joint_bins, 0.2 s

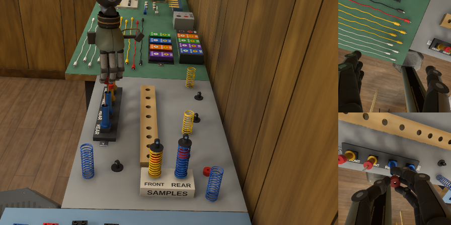R joints 123 19 -126 122 -58 16 -89, 425 -109 971, -1 -8 -100, 10 -99 8, 15, tips 0 -16 145, 23 2 144, 0 16 147, -23 6 146. L joints 140 49 -130 123 -74 26 -114, 445 276 1079, 0 0 -100, 0 -100 0, 126, tips 0 76 145, 23 -74 147, 0 -74 147, -23 -74 147. Torso joints 750. Base. Camera 312 -1001 1451, 27 79 -55, 96 -27 8

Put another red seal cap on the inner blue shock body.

126 128 127 128 129 126 128 1 128 128 128 128 128 128 128 128 128 128 128 128 128 128 128 128 128 128 128 255 128 128 128 128 128 128 128 128 128 128 128 128 128 128 128 128
